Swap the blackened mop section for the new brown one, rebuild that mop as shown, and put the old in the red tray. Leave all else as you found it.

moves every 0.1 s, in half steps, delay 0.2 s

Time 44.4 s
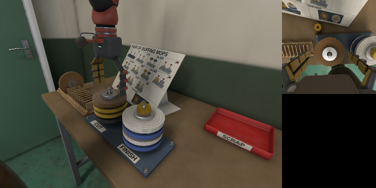C526 R474552361500600501573501432131e438408296

R500562497
R498552496
R500540497
R498522499
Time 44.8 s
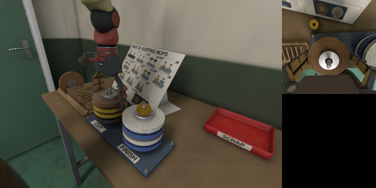C526 R474565360499600500573500432131e442413303

R500510497
hold
hold
hold
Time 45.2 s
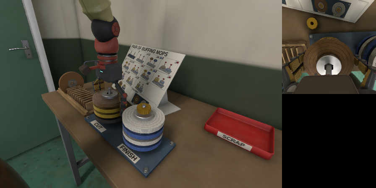C526 R474570360500600500573500432131e444416306

hold
hold
R498496499500500500481
hold
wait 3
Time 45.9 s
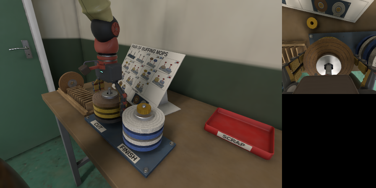C526 R474570360500600500573500432131e444416306

hold
hold
hold
R501488498
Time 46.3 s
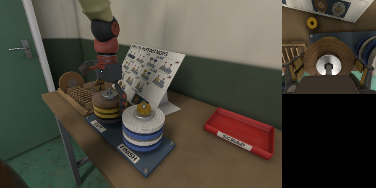C526 R474570360500600500573500432123e444416306

R501470498
R501444498
R500424497
R500414497
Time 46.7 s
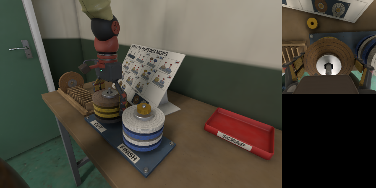C526 R474568360500600500573500432123e443415305

R501410498
R501420498
R500436500
R498458499
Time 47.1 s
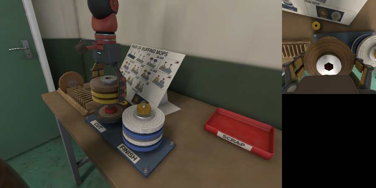C526 R474553360500600500573500432123e438408296

R500476500
hold
hold
R500494497
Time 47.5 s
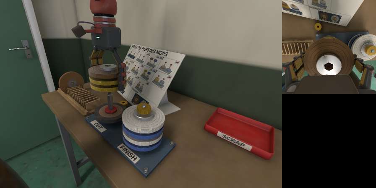C526 R474544360500600500573500432123e436405292

hold
hold
hold
hold
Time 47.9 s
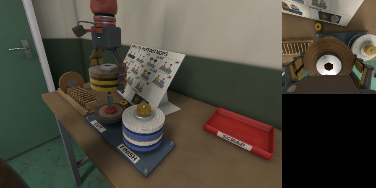C526 R474544360500600500573500432123e436405291

R518490497
R540486492
R571484486
R592488480
R608490480
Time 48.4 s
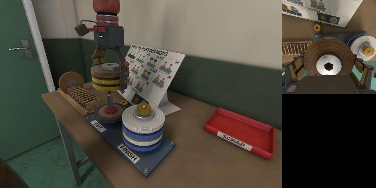C526 R478543360500600500573500432123e437405291

R609492479
R609492479
R606492479
R606496479
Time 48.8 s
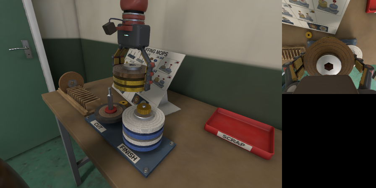C526 R498542356499600500573501432123e446407293

R608502480
R605514480
R599528481
R589548483
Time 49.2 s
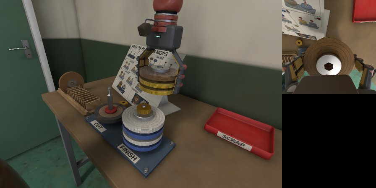C526 R519542352499600500573501432123e457411294

R578562484
R563578487
R549588491
R532598493
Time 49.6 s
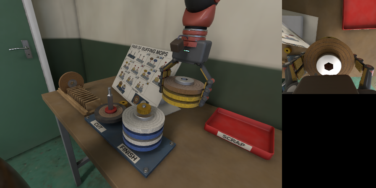C526 R538551348498600500573501432123e471420298

R519598495
R508588496
R504572498
R500548497
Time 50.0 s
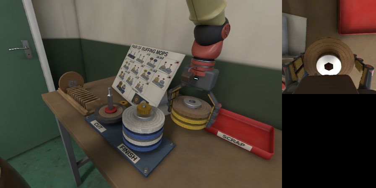C526 R546571347499600500573501432123e482432303

R497530497
R497516500
R497512500
R497506500
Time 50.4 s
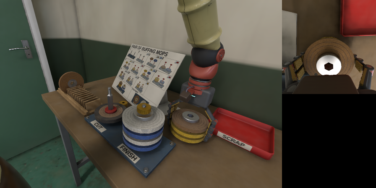C526 R547583347499600500573500432123e486438305

hold
hold
R497500497500500500514
hold
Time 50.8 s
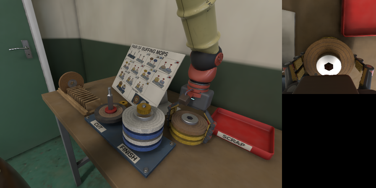C526 R547585347500600500573500432123e487440306

hold
hold
hold
hold
hold
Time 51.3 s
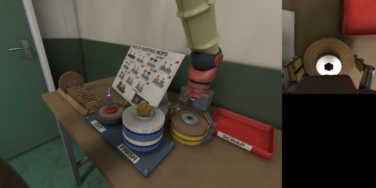C526 R547586347499600500573500432127e487440306

R496492499
R497474500
R498452499
R498426499
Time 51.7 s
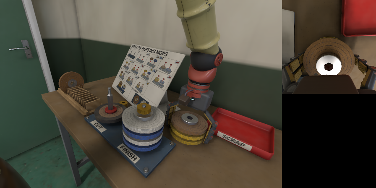C526 R547585347499600500573500432132e487440306

R494412498
R475412502
R450426507
R422440513
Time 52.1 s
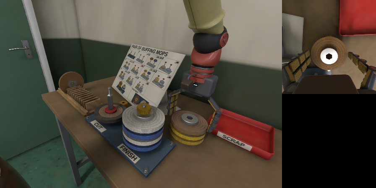C526 R547571347500600500573500432132e482433303

R403448516
R393452515
R392452517
R392454517
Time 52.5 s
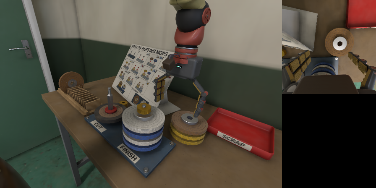C526 R531559350500600500573500432132e471422300

R392454517
R392454517
R394456518
R389466517
